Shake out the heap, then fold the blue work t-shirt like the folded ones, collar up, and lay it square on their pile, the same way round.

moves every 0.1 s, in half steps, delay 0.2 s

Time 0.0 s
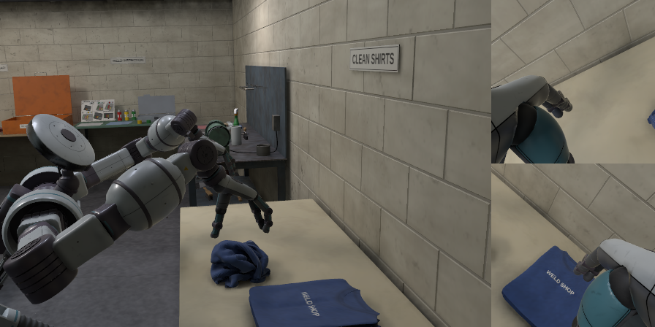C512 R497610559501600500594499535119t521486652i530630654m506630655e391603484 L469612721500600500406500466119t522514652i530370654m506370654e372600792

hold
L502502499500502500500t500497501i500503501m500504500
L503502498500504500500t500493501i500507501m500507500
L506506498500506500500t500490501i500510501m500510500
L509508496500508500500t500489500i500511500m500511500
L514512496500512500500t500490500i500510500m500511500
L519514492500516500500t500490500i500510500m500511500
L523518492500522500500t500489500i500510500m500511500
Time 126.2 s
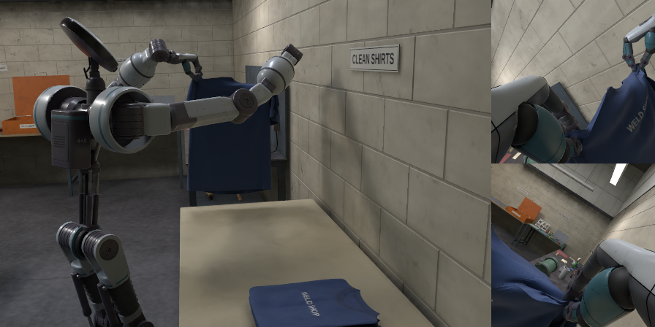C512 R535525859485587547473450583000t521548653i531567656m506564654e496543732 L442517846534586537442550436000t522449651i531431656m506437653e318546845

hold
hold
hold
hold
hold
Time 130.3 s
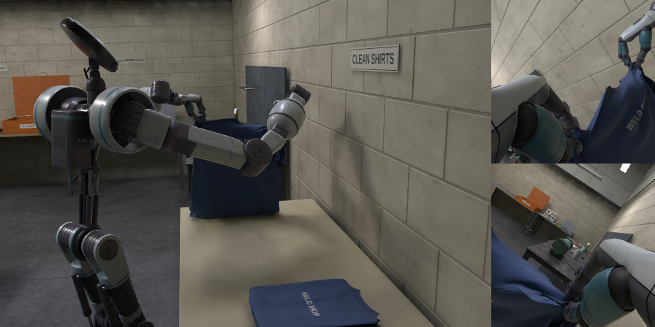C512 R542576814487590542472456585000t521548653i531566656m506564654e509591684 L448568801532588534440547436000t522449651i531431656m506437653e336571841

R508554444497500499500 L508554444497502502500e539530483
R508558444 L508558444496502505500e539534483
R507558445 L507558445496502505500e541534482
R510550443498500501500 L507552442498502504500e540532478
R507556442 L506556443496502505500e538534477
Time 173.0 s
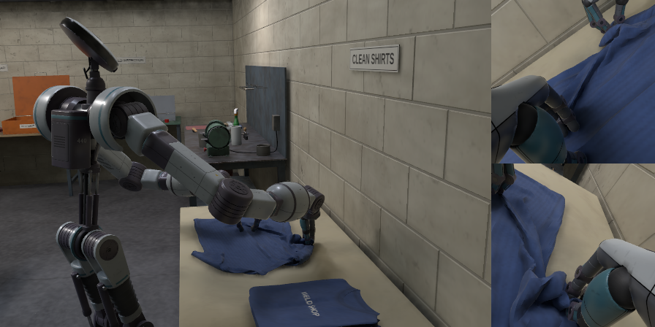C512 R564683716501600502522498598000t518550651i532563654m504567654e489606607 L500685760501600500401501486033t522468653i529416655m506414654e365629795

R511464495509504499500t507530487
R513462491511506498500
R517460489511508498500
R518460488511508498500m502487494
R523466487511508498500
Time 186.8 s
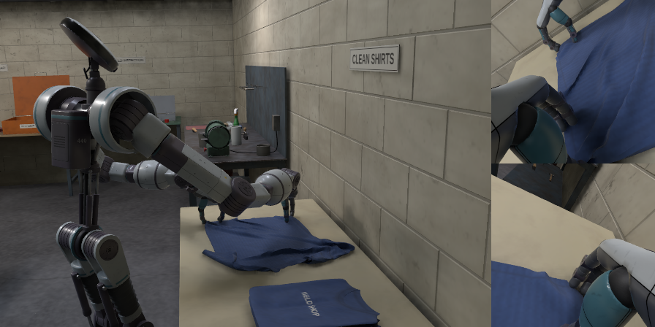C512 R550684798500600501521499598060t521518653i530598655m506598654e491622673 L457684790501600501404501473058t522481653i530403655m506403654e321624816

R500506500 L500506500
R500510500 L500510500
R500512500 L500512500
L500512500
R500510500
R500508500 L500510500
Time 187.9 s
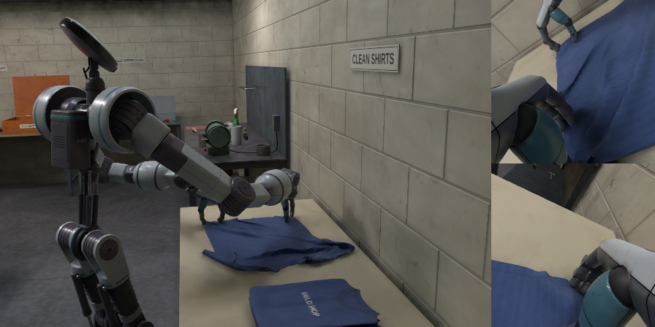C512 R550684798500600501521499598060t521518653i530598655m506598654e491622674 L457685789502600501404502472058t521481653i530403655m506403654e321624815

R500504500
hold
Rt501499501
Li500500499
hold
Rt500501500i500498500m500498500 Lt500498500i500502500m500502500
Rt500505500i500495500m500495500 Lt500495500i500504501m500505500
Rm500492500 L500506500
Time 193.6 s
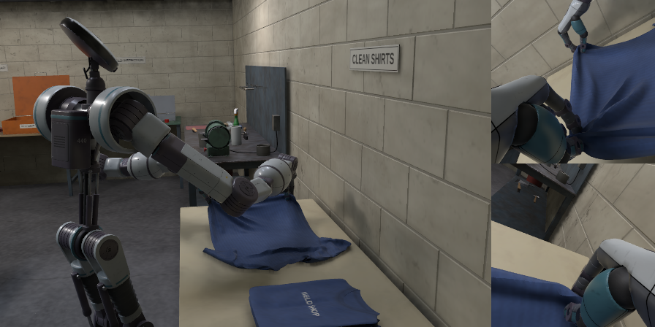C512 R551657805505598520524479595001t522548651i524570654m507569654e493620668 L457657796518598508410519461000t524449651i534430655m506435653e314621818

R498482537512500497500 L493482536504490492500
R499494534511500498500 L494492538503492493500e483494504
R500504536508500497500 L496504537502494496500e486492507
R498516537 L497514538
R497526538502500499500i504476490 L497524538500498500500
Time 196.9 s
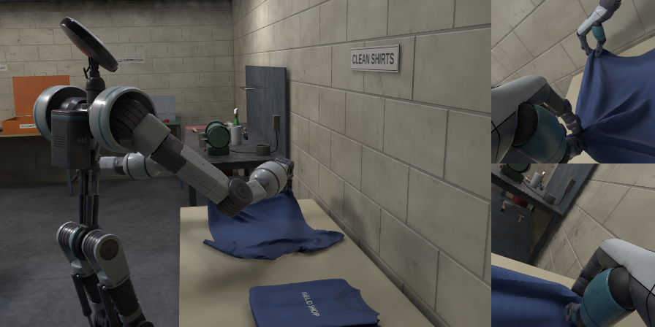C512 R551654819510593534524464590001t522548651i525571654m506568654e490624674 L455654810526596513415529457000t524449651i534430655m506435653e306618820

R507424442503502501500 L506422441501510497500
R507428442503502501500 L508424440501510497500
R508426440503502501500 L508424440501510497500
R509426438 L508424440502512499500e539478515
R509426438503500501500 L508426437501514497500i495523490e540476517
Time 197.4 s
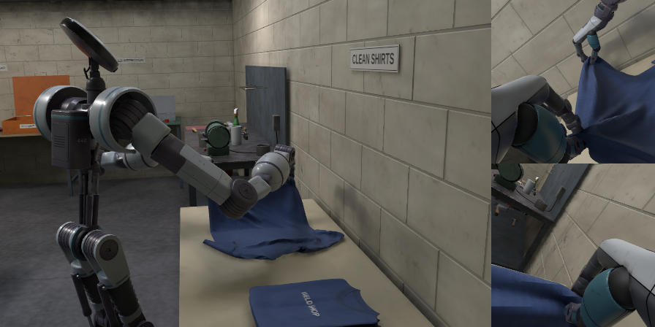C512 R552636805511593536526462589001t522548651i525571654m506568654e494620659 L457634795530595512412532464000t524449651i534430655m506435653e313616822

R509428438503500501500 L508426437501516497500e543476514
R508432437503502501500 L507430435501516497500e545480513
R510426436504502499500 L508426437501516497500t501471487m501508496
R509428434 L509426434501516497500i490520491
R509430434503500501500 L509428434501518497500
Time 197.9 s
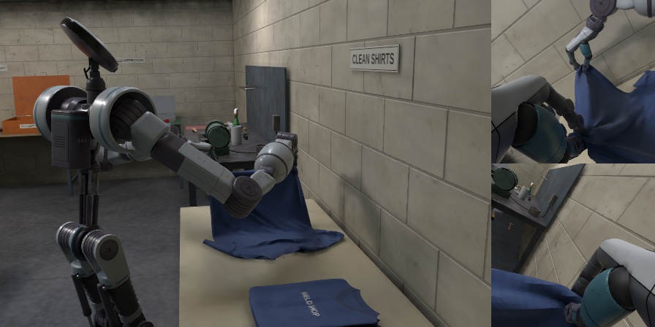C512 R554618789512592538527460587001t522548651i525571654m506568654e498613644 L459616779534594509409535476000t524449651i539433654m506436653e324610826

R510430433504500499500 L508428432501518497500i492522490
R510432433 L508430432499518498500i499525489e560468508
R509432431502500499500 L508430432499518498500e564464506
R509430431503500501500 L509430431501518497500i503526489m501509496e565464504
R509432431503500501500 L509430431501518497500e568466501
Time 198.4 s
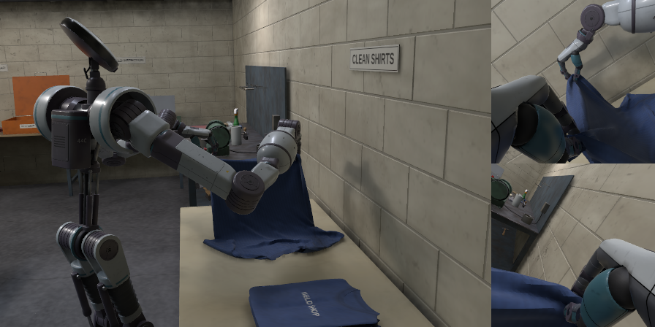C512 R556600772513590541527457586001t522548651i525571654m506568654e500603629 L461598762537593504408537490000t521449652i525429655m506435653e339603828

R510432433503500501500 L508430430499516498500t504470486e570464497
R510430433 L509430431499516498500e572462493
R509432431503500501500 L508430430498516497500e574462492
R509436431502502499500 L508432430498516497500e574462489
R509434431502502499500 L507432431499514496500
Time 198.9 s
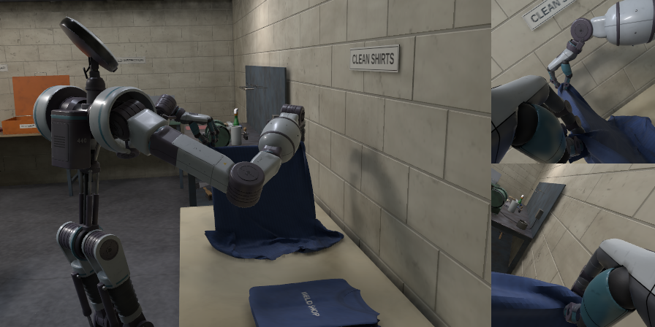C512 R559581753514589543527455585001t522548651i525571655m506568654e500592615 L464578742539592498408539504000t523449652i534432655m506436653e357594827

R509430431 L509430431501512497500
R509434431503500501500 L508432430499512498500
R509434431 L508432430498512497500
R509434431502502499500 L508430430499510496500
R509432431 L508430430499510496500
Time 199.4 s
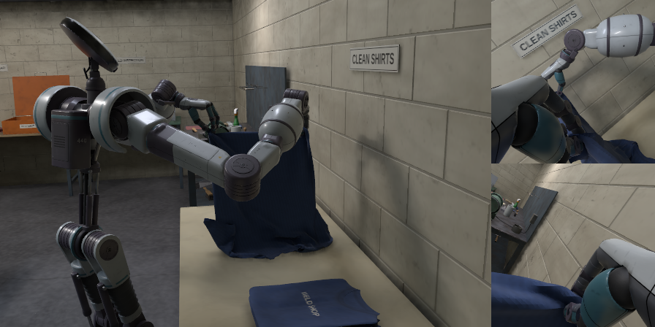C512 R561566737515588545528453584001t522548651i525571655m506568654e498586605 L466563726541591494410541513000t523449652i534432655m506436653e377583821

R509434431500502500500 L508430430499510496500
R511432430501502502500 L508432430498510497500
R511434430503502501500 L509432427498510497500e557416474
R511434430 L509432427499510496500e538370492
R511436430500502500500 L507432428499508496500e519334504
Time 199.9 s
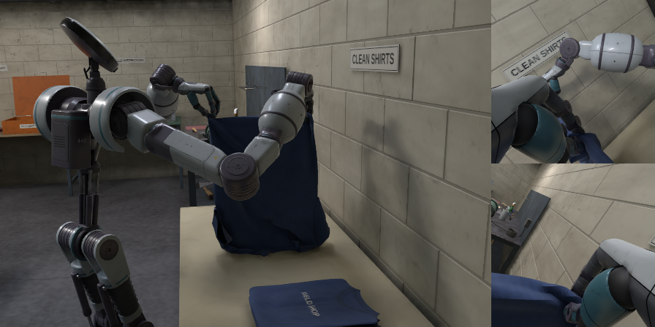C512 R564547718516587546529451582001t522548651i525571655m506568654e497584601 L468544706543590489413545521000t523449652i534432655m506436653e395567813

R510436428500502500500 L507432428498508497500e504322499
R509438427500502500500 L506434426498508497500e498322489
R510438426 L507434423498510497500e490324478
R510440426 L509438424498508497500e483330468
R512442425500502500500 L509440424499508498500m500509496e476332456
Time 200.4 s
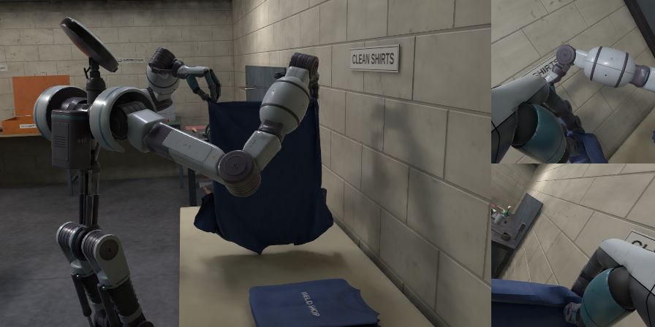C512 R566533702517587547529450581001t522548651i525571655m506568654e497580600 L470529689545589487416546526000t523449652i534432655m506436653e397523811

R511442423 L508442422497508499500e468334445
R511446423 L508442422497506499500e464342435
R509450424 L509448427497506499500e463362431
R509458431 L507454431499506498500e465382430
R509466438 L506462441e470406433
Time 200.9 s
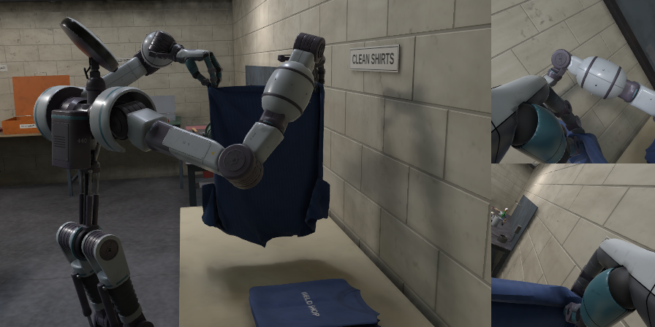C512 R568519683517586547530450581001t522548651i525571655m506568654e498574598 L473515670544588484417547531000t523449652i534432655m506437653e390483795

R509472448 L507470450e473422438
R507476460 L507474460497502499500e472434447
R506482469 L503482469e472444454
R503486479 L503486479499502498500e473456467
R502490484 L500490486e479468476
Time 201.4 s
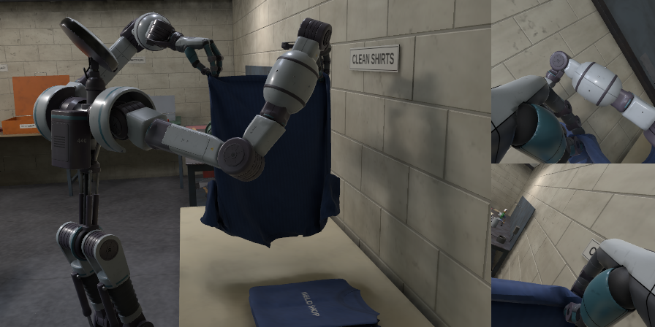C512 R570511669517587547530450581001t522548651i525571655m506568654e499569597 L475507656544588483418547533000t523449652i534432655m506437653e383463780

Le488484489
hold
hold
hold
hold
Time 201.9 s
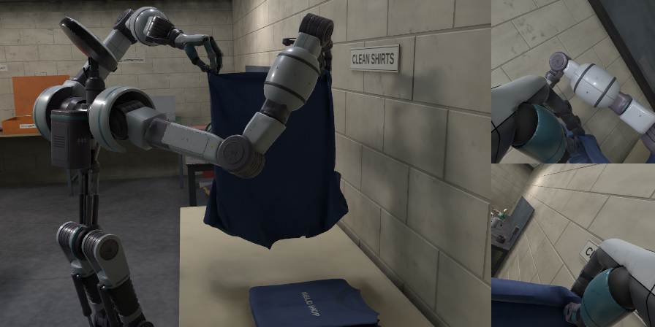C512 R571510666517587547530450581001t522548651i525571655m506568654e499568596 L475505654544588482418547533000t523449652i534432655m506437653e380458776

hold
hold
hold
L499498498
hold
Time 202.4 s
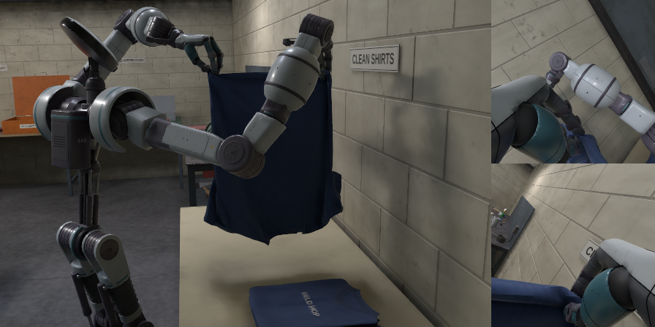C512 R571509666517587547530450581001t522548651i525571655m506568654e499568596 L475505654544588482418548533000t523449652i534432655m506437653e380458776

hold
hold
hold
hold
hold
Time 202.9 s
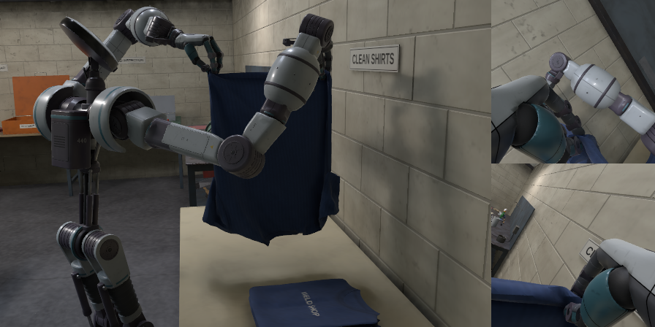C512 R571510666517587547530450581001t522548651i525571655m506568654e499568597 L475505653544588482418548533000t523449652i534432655m506437653e380458776

L498500501
hold
hold
hold
hold
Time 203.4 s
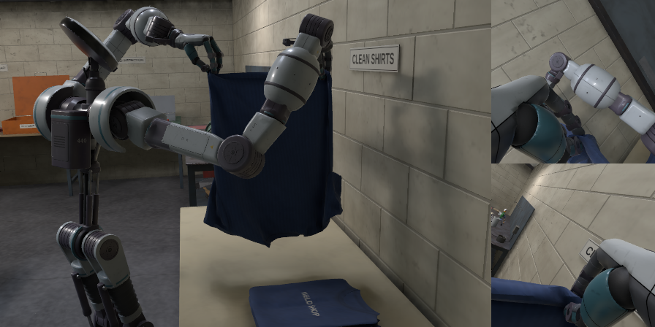C512 R571510666517587547530450581001t522548651i525571655m506568654e499568597 L475505653544588482418548533000t523449652i534432655m506437653e380458776

hold
hold
hold
hold
hold
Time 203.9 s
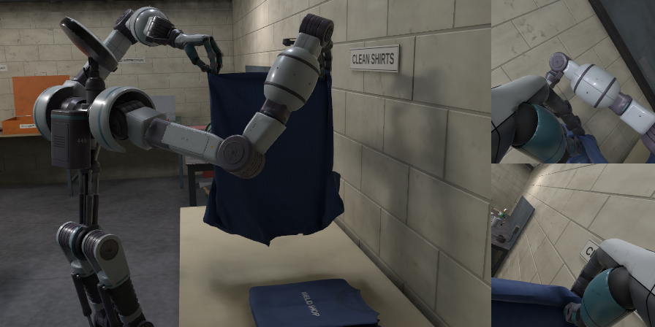C512 R571510666517587547530450581001t522548651i525571655m506568654e499568597 L475505653544588482418548533000t523449652i534432655m506437653e380458776

hold
hold
hold
hold
hold
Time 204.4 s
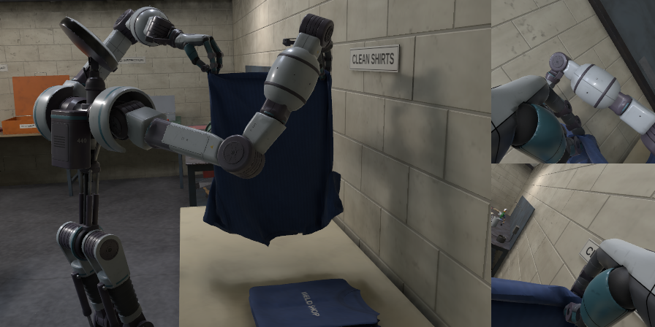C512 R571510666517587547530450581001t522548651i525571655m506568654e499568597 L475505653544588482418548533000t523449652i534432655m506437653e380458776

hold
hold
hold
hold
hold
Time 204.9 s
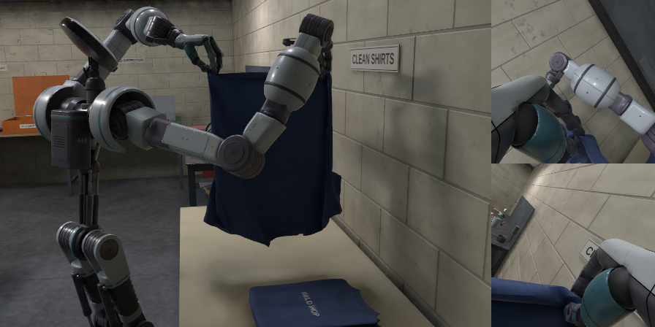C512 R571510666517587547530450581001t522548651i525571655m506568654e499568597 L475505653544588482418548533000t523449652i534432655m506437653e380458776

hold
hold
hold
hold
hold
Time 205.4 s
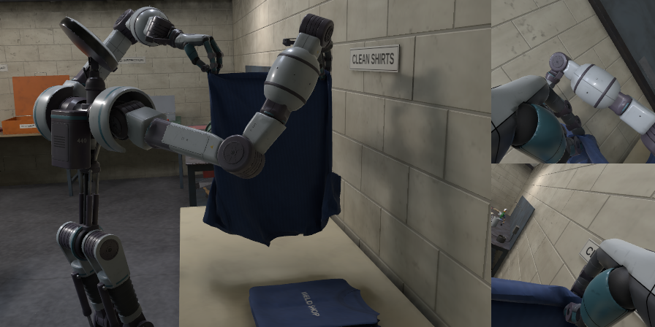C512 R571510666517587547530450581001t522548651i525571655m506568654e499568597 L475505653544588482418548533000t523449652i534432655m506437653e380458776

hold
hold
hold
hold
hold
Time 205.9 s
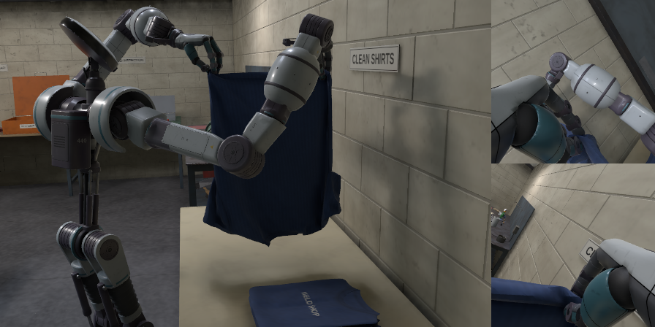C512 R571510666517587547530450581001t522548651i525571655m506568654e499568597 L475505653544588482418548533000t523449652i534432655m506437653e380458776

hold
hold
hold
hold
hold
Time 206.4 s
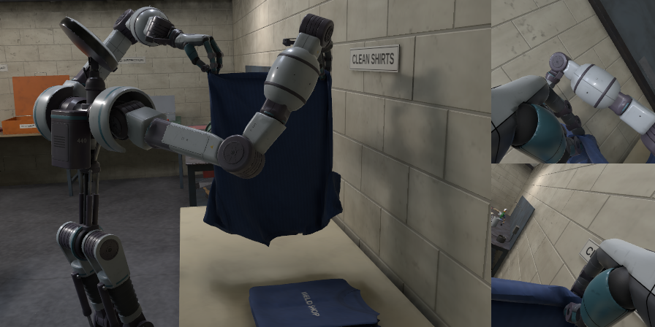C512 R571510666517587547530450581001t522548651i525571655m506568654e499568597 L475505653544588482418548533000t523449652i534432655m506437653e380458776

hold
hold
hold
hold
hold
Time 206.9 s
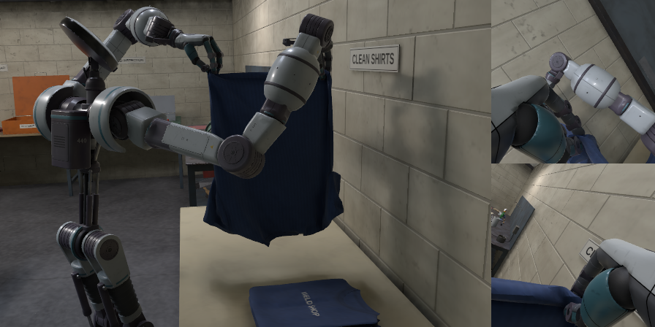C512 R571510666517587547530450581001t522548651i525571655m506568654e499568597 L475505653544588482418548533000t523449652i534432655m506437653e380458776

hold
hold
hold
hold
hold
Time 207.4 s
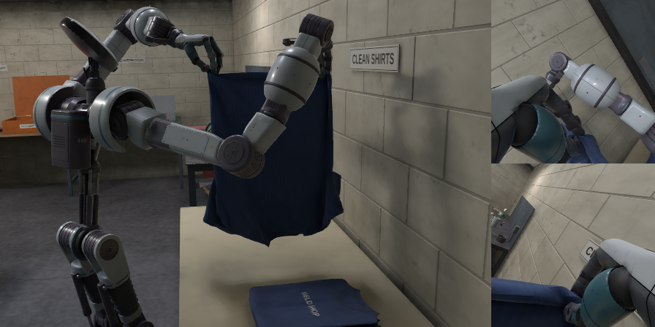C512 R571510666517587547530450581001t522548651i525571655m506568654e499568597 L475505653544588482418548533000t523449652i534432655m506437653e380458776

hold
hold
hold
hold
hold
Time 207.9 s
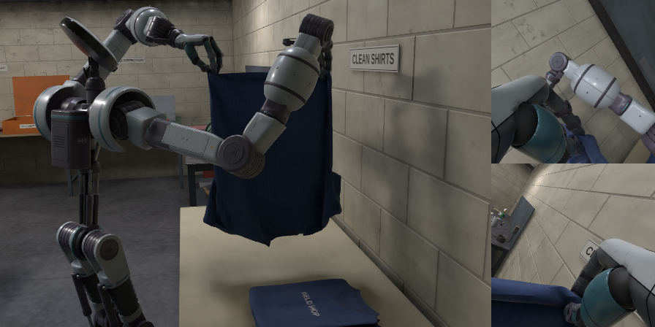C512 R571510666517587547530450581001t522548651i525571655m506568654e499568597 L475505653544588482418548533000t523449652i534432655m506437653e380458776

hold
hold
R509462489 L498462487e459452467
R517422479 L498422475500502500500e420414431
R512394468 L496394465e397398407
R502404467 L493404464e416424417
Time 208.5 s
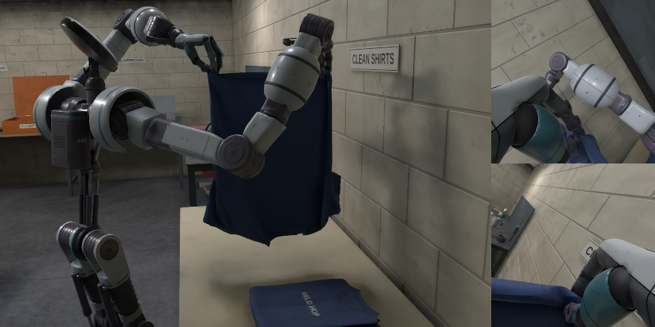C512 R573506665517587547530450581001t522548651i525571655m506568654e499560595 L476501653544588482418548533000t523449652i534432655m506437653e373450770

R498438479 L494436477e449456445
R502490499 L502486499e481486482
R507574529 L507570529e493500507
R507646550 L508640552
R502646547 L499640546
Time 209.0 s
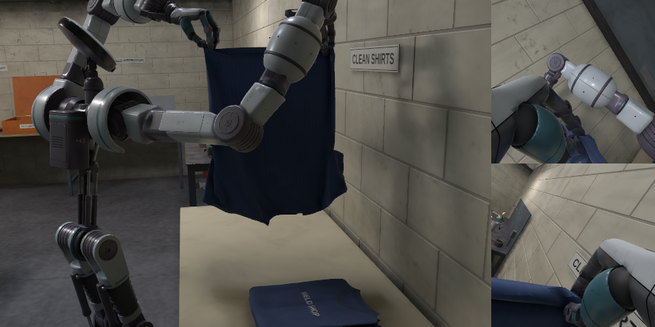C512 R572490660517587547530450581001t522548651i525571654m506568654e499551593 L474486647544588482419548534000t523449652i534432655m506437653e361440759

R498578523502500499500 L496574522
R494476492e498478489 L493478490e499498498
R493388461 L493390461e482482473
R494342448 L493344447e484480465
R497390463 L494384463e492488477
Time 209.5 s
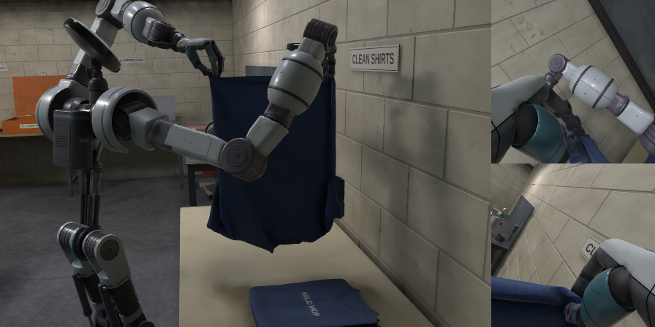C512 R574508667518586547530450581001t522548651i525571654m506568654e499561595 L476504654544588482419548533000t523449652i534432655m506437653e363442762

R506472494 L502464492
R512580528 L509568528
R510648551 L509640549
R503648548 L501640545e516518530
R497578524 L494574521
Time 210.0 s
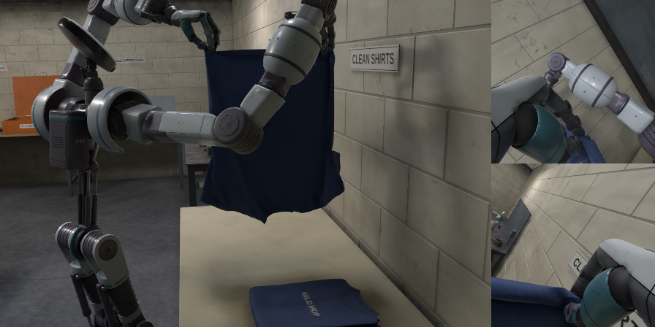C512 R573498662518587547530450581001t522548651i525571654m506568654e499560595 L475494650544588482419547533000t523449652i534432655m506437653e363441762

R490506499 L489506498
R488470486 L486472486
R492470488 L491468487
L501480494
hold
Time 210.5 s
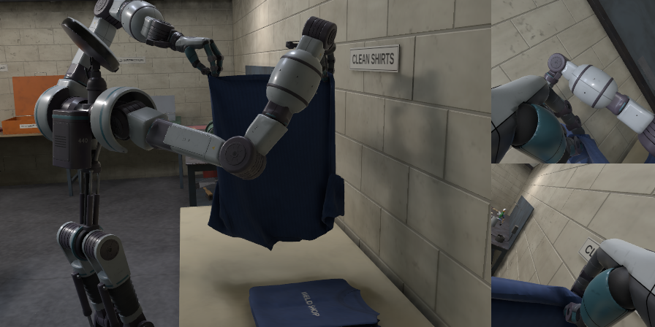C512 R572509666518586547530450581001t522548651i525571654m506568654e499567597 L474505653544588482419548534000t523448652i534432655m506437653e363442762

R509508506
hold
hold
hold
hold
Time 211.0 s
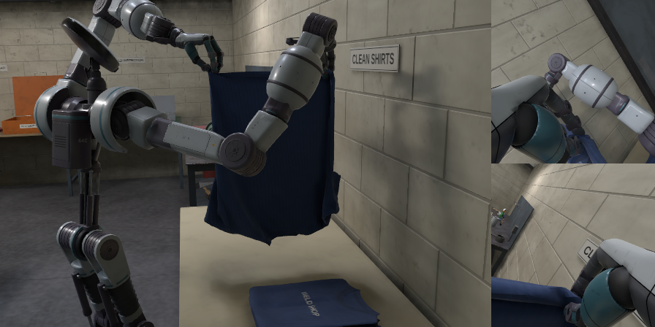C512 R574509667518587547530450581001t522548651i525571654m506568654e499567597 L476504653544588482418547533000t523449652i534432655m506437653e363442762

hold
L502500503
hold
hold
hold
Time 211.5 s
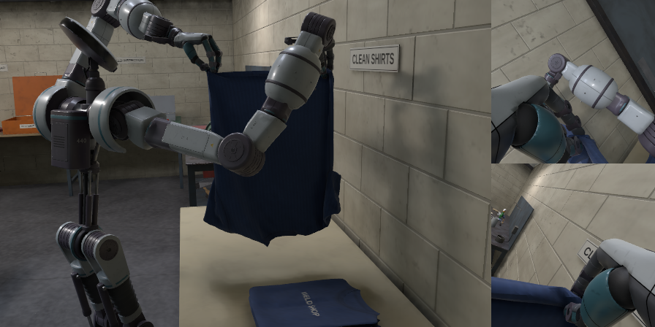C512 R573509666518587547530450581001t522548651i525571654m506568654e499567597 L475504653544588482419548533000t523449652i534432655m506437653e363442762

hold
hold
hold
hold
hold
